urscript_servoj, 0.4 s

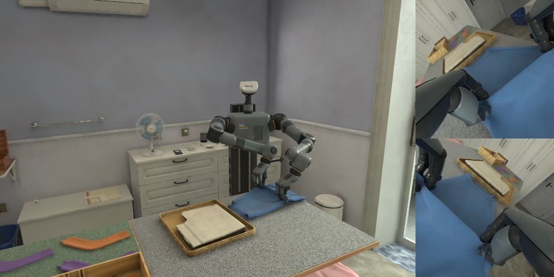R joints 84 37 -95 117 65 -104 161, 486 -44 885, 4 2 -100, 48 -88 0, 0, tips 16 37 123, 24 51 125, 6 56 123, -13 48 121. L joints 64 32 -55 68 93 -64 -38, 657 19 886, -6 -1 -100, -23 97 0, 0, tips 18 -42 121, 24 -58 126, 6 -56 125, -13 -48 120. Torso joints 639. Base. Camera 2002 -550 1541, -97 12 -22, 13 99 -3
servoj([1.4607, 0.6499, -1.6561, 2.0419, 1.1279, -1.8101, 2.8164]) # right
rq_move(255) # right
set_thumb([0.016, 0.037, 0.123]) # right
set_index([0.024, 0.051, 0.125]) # right
set_middle([0.006, 0.056, 0.123]) # right
set_ring([-0.013, 0.048, 0.121]) # right
servoj([1.1175, 0.5549, -0.9590, 1.1896, 1.6176, -1.1108, -0.6615]) # left
rq_move(255) # left
set_thumb([0.018, -0.042, 0.121]) # left
set_index([0.024, -0.058, 0.126]) # left
set_middle([0.006, -0.056, 0.125]) # left
set_ring([-0.013, -0.048, 0.120]) # left
set_torso([0.639])
set_base([0.000, 0.000, 0.0000])

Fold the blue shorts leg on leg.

servoj([1.4727, 0.6601, -1.6345, 2.0550, 1.1485, -1.8283, 2.8106]) # right
set_thumb([0.021, 0.070, 0.107]) # right
set_index([0.022, 0.027, 0.113]) # right
set_middle([0.006, 0.052, 0.120]) # right
set_ring([-0.013, 0.047, 0.121]) # right
servoj([1.1301, 0.5630, -0.9500, 1.1992, 1.6212, -1.1295, -0.6470]) # left
set_thumb([0.021, -0.068, 0.108]) # left
set_index([0.023, -0.034, 0.115]) # left
set_middle([0.006, -0.045, 0.119]) # left
set_ring([-0.012, -0.046, 0.119]) # left
set_base([0.000, 0.000, -0.0001])
